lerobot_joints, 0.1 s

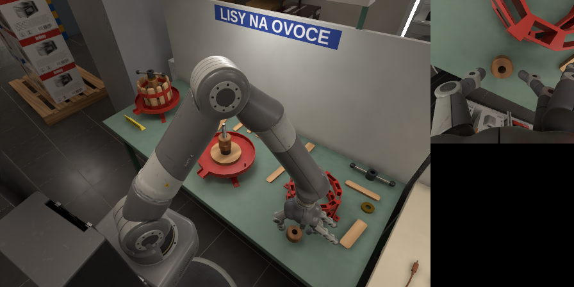R joints 30 33 -19 119 11 36 -1, 381 -335 61, 0 0 -100, 31 -95 0, 69, tips 0 -48 176, 30 125 157, 0 45 178, -30 125 157. Torso joints 725. Base. Camera -100 -361 926, 59 41 -70, 51 -86 -7
{"j1.pos": 29.9, "j2.pos": 33.0, "j3.pos": -18.9, "j4.pos": 118.9, "j5.pos": 11.0, "j6.pos": 36.2, "j7.pos": -0.5, "grip.pos": 46, "thumb_x.pos": 0.0, "thumb_y.pos": -47.6, "thumb_z.pos": 175.6, "index_x.pos": 30.3, "index_y.pos": 124.7, "index_z.pos": 157.0, "middle_x.pos": 0.0, "middle_y.pos": 45.1, "middle_z.pos": 177.9, "ring_x.pos": -30.3, "ring_y.pos": 124.6, "ring_z.pos": 157.1, "t1.pos": 725.3, "forward.pos": 0.0, "left.pos": 0.0, "turn_left.pos": 0.0}

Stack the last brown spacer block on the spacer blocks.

{"j1.pos": 31.0, "j2.pos": 35.1, "j3.pos": -17.7, "j4.pos": 118.7, "j5.pos": 12.7, "j6.pos": 33.8, "j7.pos": -0.9, "grip.pos": 46, "thumb_x.pos": 0.0, "thumb_y.pos": -47.7, "thumb_z.pos": 175.6, "index_x.pos": 30.3, "index_y.pos": 124.7, "index_z.pos": 157.1, "middle_x.pos": 0.0, "middle_y.pos": 45.4, "middle_z.pos": 177.9, "ring_x.pos": -30.3, "ring_y.pos": 123.9, "ring_z.pos": 157.6, "t1.pos": 725.3, "forward.pos": 0.0, "left.pos": 0.0, "turn_left.pos": 0.0}
